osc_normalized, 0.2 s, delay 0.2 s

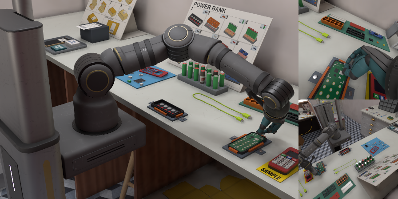R 435 -332 22, -15 40 -91, 98 -8 -20, 0, tips 15 30 91, 16 45 92, 5 37 58. Base. Camera -480 -923 640, 56 70 -44, 78 -63 0

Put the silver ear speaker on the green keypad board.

[-0.005, 0.009, -0.011, 0.000, 0.000, 0.000, 1.00, 0.000, 0.000, 0.000, 0.000, 0.000, 0.000, 0.000, 0.000, 0.000, 0.000, 0.000, 0.000]
